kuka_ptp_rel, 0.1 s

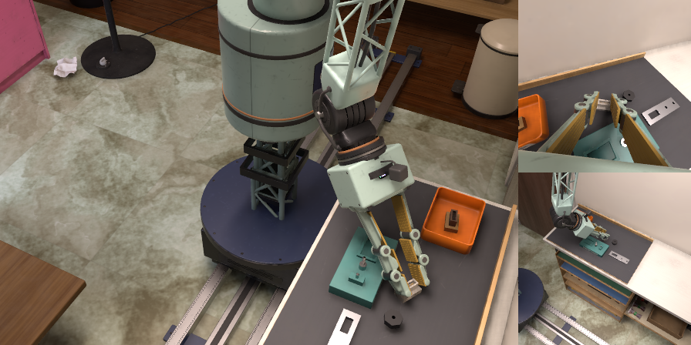R joints 54 52 141 -19 -56 -6, 510 -512 57, 59 -36 -72, -53 -85 0, 30. Torso joints 160. Base. Camera 546 -1182 976, -31 62 -72, 90 44 -1

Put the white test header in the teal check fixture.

PTP_REL {A1 1.59, A2 -1.14, A3 0.56, A4 -3.60, A5 0.73, A6 -0.68}
GRIP(0.0)
